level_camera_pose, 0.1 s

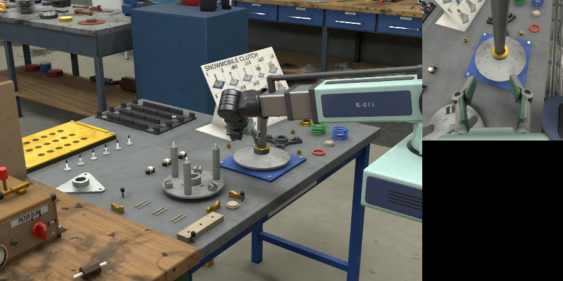R 93 662 1713, 21 70 68, 94 5 -34, 65. Base. Camera 795, -1 36 93, 100 2 0
R523666678521570568594505466065 B500500500

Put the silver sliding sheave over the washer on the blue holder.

R503668668535580549577506436065
